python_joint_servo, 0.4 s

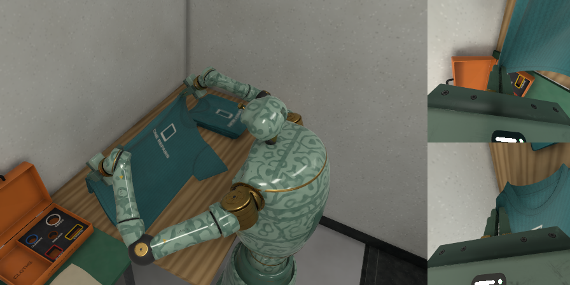R joints 76 50 -44 100 80 -97 -26, 655 -317 253, 71 2 -70, -70 -1 -71, 4. L joints 76 52 -44 104 80 -100 -20, 640 321 256, 71 2 -70, -70 -3 -71, 4. Torso joints 265. Base. Camera -118 885 1203, 33 -68 -66, -87 -48 6
right.servo_j([1.324, 0.870, -0.772, 1.743, 1.394, -1.686, -0.457])
right.gripper.move(0.004)
left.servo_j([1.318, 0.900, -0.771, 1.813, 1.404, -1.749, -0.343])
left.gripper.move(0.004)
torso.move(0.265)
base.move(0.000, 0.000, 0.000)

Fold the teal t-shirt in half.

right.servo_j([1.317, 0.842, -0.793, 1.677, 1.384, -1.664, -0.492])
right.gripper.move(0.001)
left.servo_j([1.310, 0.878, -0.796, 1.756, 1.384, -1.717, -0.377])
left.gripper.move(0.001)
torso.move(0.306)
